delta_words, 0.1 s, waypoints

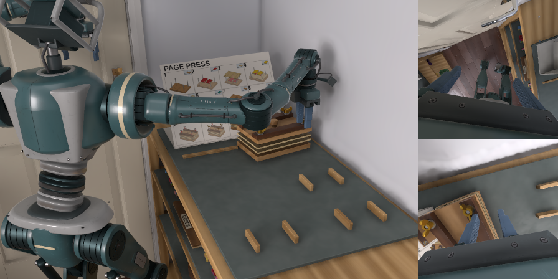R 284 584 1343, 1 100 -1, 30 -1 -95, 40. L -473 397 1566, 0 100 0, 96 0 -28, 110. Base. Camera 708, -2 43 90, 100 4 0

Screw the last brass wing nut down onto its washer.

R left 10 up 5 away 20 tipleft 1 open 1 L right 0 B500500500
